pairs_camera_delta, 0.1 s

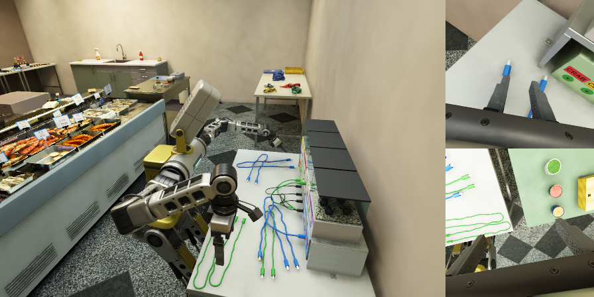R 7 260 704, 2 89 45, -24 44 -86, 110. L 416 4 1745, 67 59 45, 20 44 -88, 32. Base. Camera 911, -2 -89 -45

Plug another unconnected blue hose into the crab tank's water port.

R: position x=+0 y=+0 z=+0 | L: position x=+14 y=+19 z=+39 rotation rx=+0.0 ry=+0.0 rz=+0.1 | base forward=+0 left=+0 turn_left=+0.0
